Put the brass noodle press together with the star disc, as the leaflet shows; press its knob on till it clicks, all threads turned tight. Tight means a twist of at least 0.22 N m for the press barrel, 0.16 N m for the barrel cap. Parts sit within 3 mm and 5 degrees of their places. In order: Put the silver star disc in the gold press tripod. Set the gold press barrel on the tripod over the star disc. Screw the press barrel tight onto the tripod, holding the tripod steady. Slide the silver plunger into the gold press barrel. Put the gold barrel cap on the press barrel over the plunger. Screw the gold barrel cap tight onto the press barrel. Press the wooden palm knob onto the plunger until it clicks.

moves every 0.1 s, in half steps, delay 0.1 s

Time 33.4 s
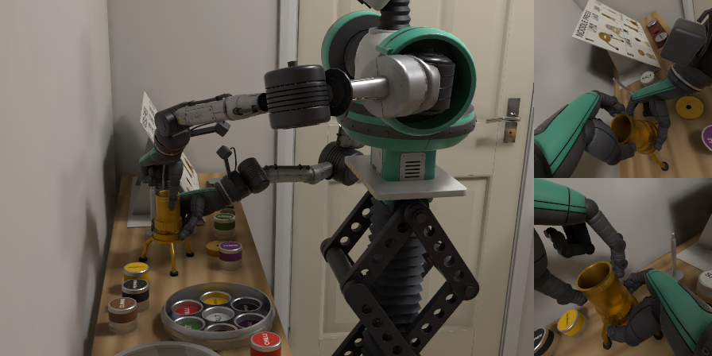C518 R452641602456557431417504556059t516510624i524581626m506586625r490543556l478541551e552625683 L451623599498600499536500407042t514482624i524425625m506424625r490457556l478459551e515552518

L502502496502602496500
L502504496502602498500t502483497i499510499m500510498
L502504496500568498500t501494499i500503499m500503499
R500500498500500500500 L502502496500528498500t500501500i500499500m500499500
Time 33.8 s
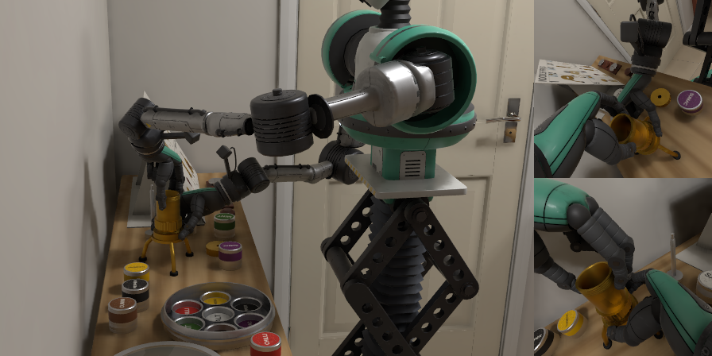C518 R452641602456557431417504556059t515510624i525581626m507586625r490543556l478541551e552625683 L451623599498600501470501405043t514482624i524424625m506424625r490457556l478459551e510565528

Lt500501500i500499500
L504500496498494498500t500502500i500499500m500499500
L504500498498456498500t500502500i500498500m500499500e518490461
L502500498498416498500t501506500i500495500m500496500r500501501l500501501
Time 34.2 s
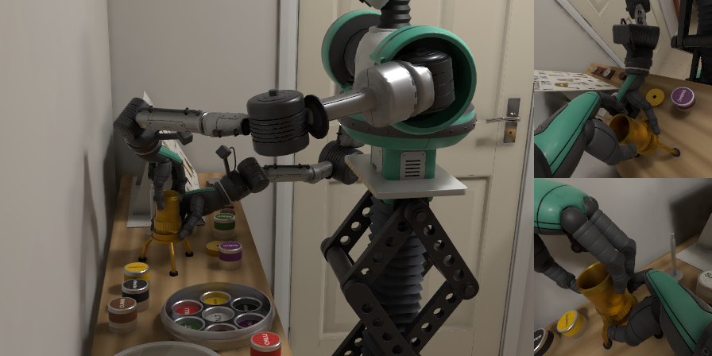C518 R452641602456557431417504556059t515510624i525581626m507586625r490543556l478541551e552625683 L452623598499600501468500405048t514484624i524422625m506420625r490457556l478459551e508565531

L504498498502400500500t501505500i500496500m500496500r500501502l501502503
L504496500502402500500t501503500i500498500m500497500r500502506l501502505e535464442
L504498502502410500500r500501504l501501503
L502500502500418500500m500501500l500500502
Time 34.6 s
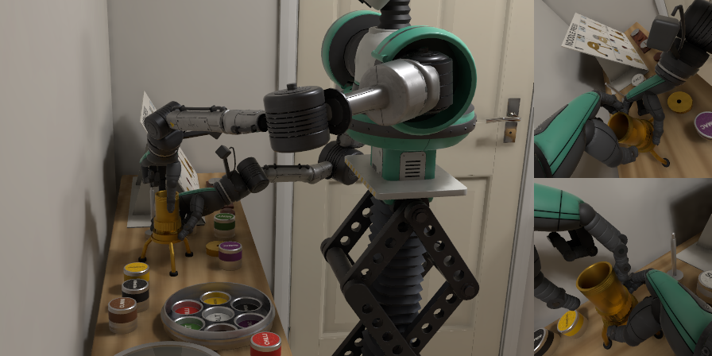C518 R452641602456557431417504556059t515510624i525581625m507586625r490543556l478541551e552625683 L452623598499600500534500406056t515488624i524418625m506416625r490459560l479461555e515561518

L502500502500422500500m500502500r500500502l500500502e507478490
L500500502500420500500
L500500500500416502500r500500502
L500500500500410502500r500500502l501500502
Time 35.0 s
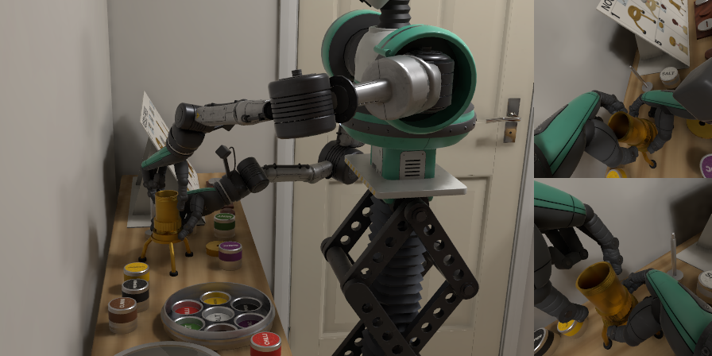C518 R452641602456557431417504556059t515510624i525581625m507586625r490543556l478541551e552624683 L452623599500600499579499438057t515489624i524418625m506417626r490459562l478461557e517555515

L498498500500400502500m500502499r500500502e472512538
L498498502500392502500r500500502
L498498502500388502500i499501500m500501500r500500502l500500501e456514571
Rt502537492m499480496 L498498502500386500500
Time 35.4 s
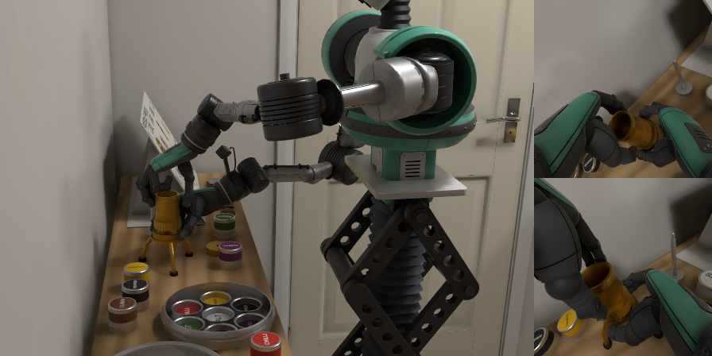C518 R452641602456557431417504556059t515510624i525581625m507586625r490543556l478541551e552625683 L452623599500600500600500504056t515489624i524418625m506418625r490459565l479461559e513557522

L498498500500386500500i500501500
L500498502500386500500e465526596
L500498502500386500500e472520598
L500500502500388498500t500497500i500503500m500503500e474492600
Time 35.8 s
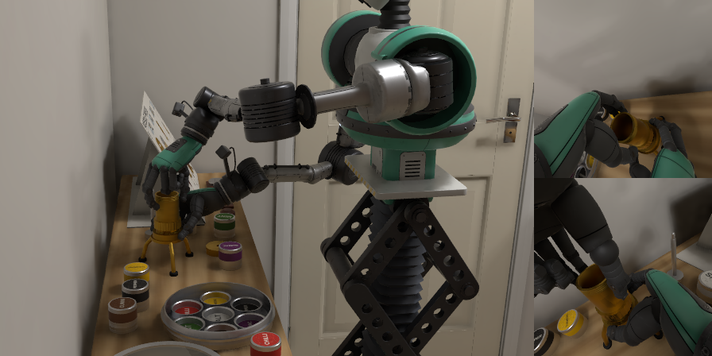C518 R452641602456557431417504556059t515510624i525582625m506586625r490543556l478541551e552625683 L451623599499600501567500574055t515489624i524418625m506418625r490459566l478461560e505562538

L500500500500388496500t500495500i500505500m500505500e478468599
L500496500500394498500t500495500i500505500m500505500e485466589
L500496500500430500500t500496500i500505500m500505500
L502498500500472500500t500496500i500501500m500505500
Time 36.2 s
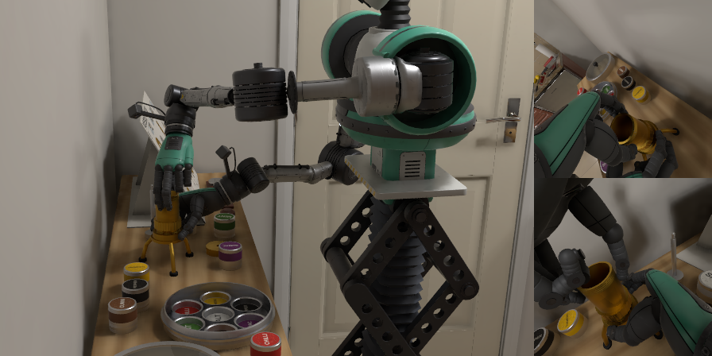C518 R452641602456557431417504556059t516510624i525581625m506586625r490543556l478541551e552625683 L451623599500600501498499600047t515484624i524423625m506423625r490459566l478461560e501559557

Lt501500500m500501500
Lt501491499i499504499m500503499r500500499l500500499
L500500500500508500500t501482497i499509499m500507498r500500497l501500497
L500500500500544500500t501477495i499512498m500510497e500480472
